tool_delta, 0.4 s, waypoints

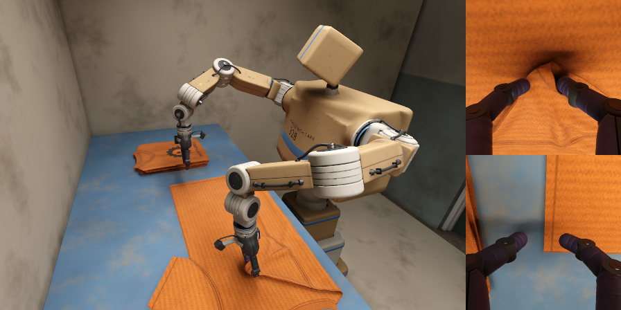R -180 562 948, -1 100 1, 34 1 -94, 33, tips 0 -25 146, 0 24 147. L 74 632 501, 15 99 5, -34 0 94, 27, tips 0 22 146, 0 -22 147. Base. Camera 662, 2 47 88, 100 -4 0

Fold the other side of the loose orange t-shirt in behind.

R488506503500498500492t500502500i500498500 L522501475500515500501t500500500i500499500 B500500500
